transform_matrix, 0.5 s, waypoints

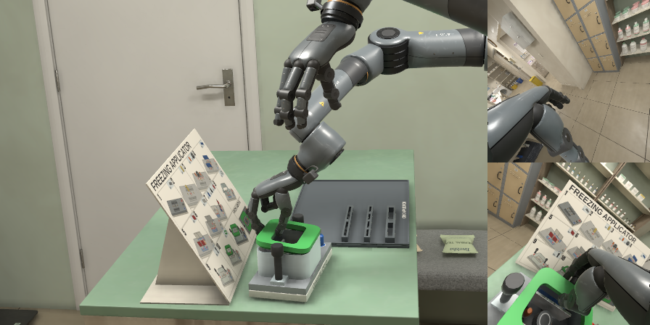R 677 -37 119, 10 -1 -99, 94 -32 10, 24, tips 17 25 124, 25 65 125, 6 66 124, -13 42 57. L 602 336 462, 0 0 -100, -71 -70 0, 96, tips 17 13 122, 29 -106 123, 6 -107 125, -18 -107 121. Camera 682 1517 748, 2 -96 -29, -100 0 -7
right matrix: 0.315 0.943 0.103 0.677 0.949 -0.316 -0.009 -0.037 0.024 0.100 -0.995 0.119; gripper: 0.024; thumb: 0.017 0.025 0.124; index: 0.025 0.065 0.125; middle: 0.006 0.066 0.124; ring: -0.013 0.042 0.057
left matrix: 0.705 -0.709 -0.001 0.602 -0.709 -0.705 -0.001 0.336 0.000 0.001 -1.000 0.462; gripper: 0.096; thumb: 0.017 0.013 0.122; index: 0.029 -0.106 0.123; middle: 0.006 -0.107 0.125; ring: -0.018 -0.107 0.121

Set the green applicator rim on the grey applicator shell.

right matrix: 0.319 0.946 0.052 0.674 0.947 -0.320 0.010 -0.036 0.027 0.046 -0.999 0.113; gripper: 0.010; thumb: 0.020 0.050 0.115; index: 0.024 0.052 0.121; middle: 0.006 0.053 0.120; ring: -0.013 0.041 0.057
left matrix: 0.705 -0.710 0.000 0.602 -0.710 -0.705 -0.001 0.337 0.001 0.001 -1.000 0.462
